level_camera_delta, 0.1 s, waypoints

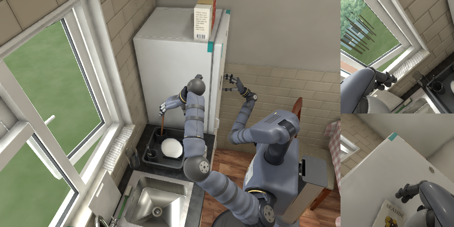R 295 993 1249, -96 -2 27, 2 -100 0, 89, tips 15 -5 124, 24 99 126, 6 99 125, -10 40 66, -22 39 60. L -29 788 782, 0 100 0, 93 0 -37, 96, tips 15 12 123, 21 -106 124, 4 -106 125, -13 -107 122, -28 -104 102. Camera 1375, -5 71 71, 100 7 0

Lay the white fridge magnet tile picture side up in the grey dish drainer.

R483499506500500499499t500500500i500500500m500499500r500500499l501500500 L501500500
